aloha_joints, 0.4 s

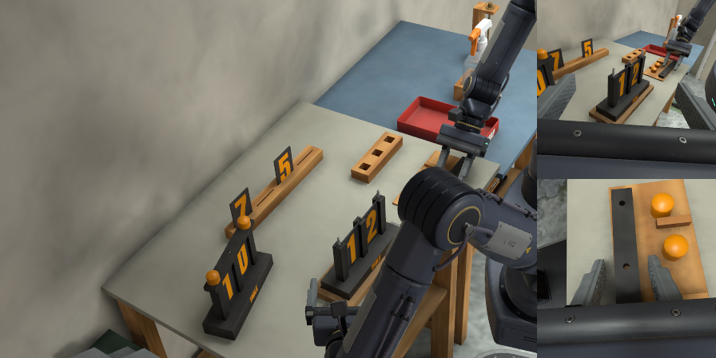R joints 62 39 23 129 24 23 38, 312 -222 23, 19 66 -73, 96 -28 0, 46. L joints 33 31 -27 99 56 106 28, 373 333 241, 29 -95 -12, -96 -29 0, 110. Torso joints 577. Base. Camera 56 1143 1259, 36 -67 -65, -92 -37 -13
[0.568, 0.535, -0.477, 1.729, 0.977, 1.857, 0.492, 1.00, 1.082, 0.676, 0.402, 2.248, 0.421, 0.405, 0.670, 0.42, 0.577, 0.000, 0.000, 0.000]

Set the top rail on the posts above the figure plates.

[0.568, 0.536, -0.477, 1.729, 0.977, 1.857, 0.492, 1.00, 1.081, 0.675, 0.399, 2.246, 0.420, 0.408, 0.672, 0.05, 0.577, 0.000, 0.000, 0.000]
